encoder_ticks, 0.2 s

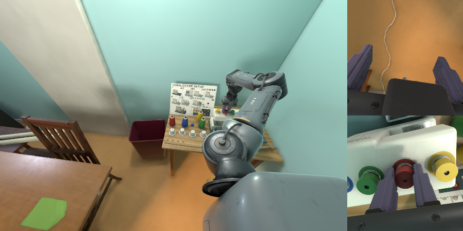R joints 70 136 -109 63 -66 27 116, -191 -785 201, 0 0 -100, 100 -8 0, 26. L joints 15 -9 -29 82 -1 -99 32, 463 -7 9, 0 0 -100, 0 -100 0, 94. Torso joints 411. Base. Head -86 44. Camera 166 -82 799, 5 -72 -69, -100 -7 0
2849,3593,803,2767,1299,2355,3364,26,2220,1946,1714,2978,2034,918,2410,94,411,0,0,2048,1069,2547

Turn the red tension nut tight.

2904,3598,842,2736,1228,2297,3619,0,2220,1946,1714,2978,2034,919,2410,94,412,0,0,2048,1069,2547
